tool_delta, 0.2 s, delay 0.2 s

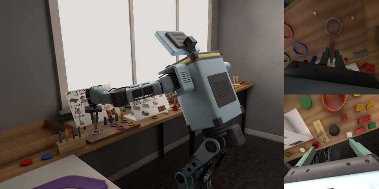R 350 384 1966, 0 100 0, 83 0 56, 110. L -353 506 1420, 1 100 1, -100 1 -9, 19. Base. Camera 584, -1 22 97, 100 4 0

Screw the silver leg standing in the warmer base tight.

R500500500 L501500500500500601492 B500500500
